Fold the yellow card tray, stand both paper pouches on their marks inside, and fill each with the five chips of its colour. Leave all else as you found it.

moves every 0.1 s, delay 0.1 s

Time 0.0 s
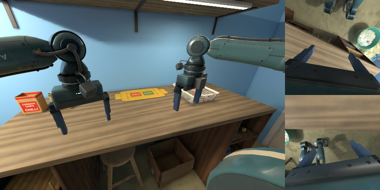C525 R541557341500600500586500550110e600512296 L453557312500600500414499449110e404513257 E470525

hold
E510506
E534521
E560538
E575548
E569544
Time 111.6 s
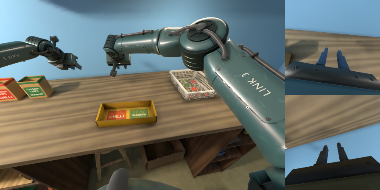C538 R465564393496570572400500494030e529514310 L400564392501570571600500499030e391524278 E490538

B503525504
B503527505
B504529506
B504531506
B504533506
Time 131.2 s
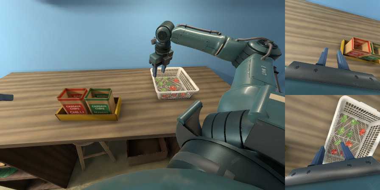C540 R520573381501598522585487551051e582530329 L379559311497569572600500504030e375517198 E459540

R536512526491545508500 L476503476
R535514525490545506500 L477503477
R533518524490544504500 L478503478
R529519522491540502500 L479502480
R518512514495526501500 L486501487
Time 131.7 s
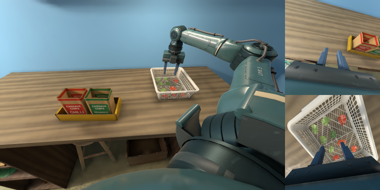C540 R538580393500600505598501478051e582532329 L368561300497569572600500504030e374523185 E459540

R507504506498511500500 L495501495
L499501499
hold
R500501500
hold
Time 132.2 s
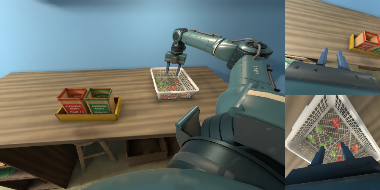C540 R542583397500600500589500455051e579532331 L364561296497569572600500504030e374524182 E459540

hold
hold
R497514503500509500497
R494528505500517500500
R496533504500513500500
R498529501500504500497
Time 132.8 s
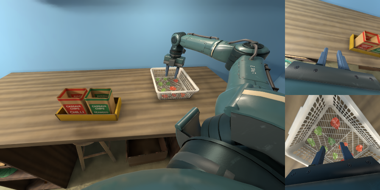C540 R541590398500600500583500444048e578533332 L364561296497570572600500504030e374524182 E459540

R500523500
R500517500500500500497
R500510500
hold
hold
